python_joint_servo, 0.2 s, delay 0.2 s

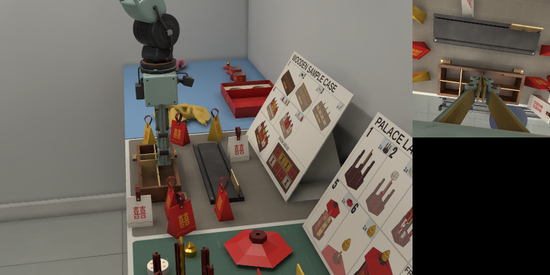R joints -34 56 98 0 26 34, 701 452 59, 0 0 -100, 0 -100 0, 1. Torso joints 225. Camera 644 -803 651, 12 91 -40, 99 -15 -3
arm.servo_j([-0.592, 0.974, 1.713, 0.005, 0.455, 0.592])
arm.gripper.move(0.001)
torso.move(0.225)

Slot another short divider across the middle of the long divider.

arm.servo_j([-0.592, 0.990, 1.713, 0.005, 0.435, 0.591])
arm.gripper.move(0.000)
